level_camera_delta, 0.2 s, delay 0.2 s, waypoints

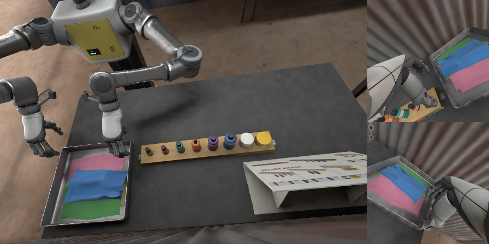R -586 604 283, 0 100 -4, 7 -4 -100, 76, tips 11 5 134, 25 97 135, 7 97 135, -12 98 132. L -311 600 268, 1 100 -4, -7 4 100, 78, tips 11 -4 134, 25 -98 136, 7 -98 136, -12 -99 132. Base. Camera 759, -11 86 49, 99 12 0

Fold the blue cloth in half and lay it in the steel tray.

R490480540500500500511t499494500i500505500m499504500r500504499 L480480550500500500514t499507499i500493499m500493500r500493500 B500500500
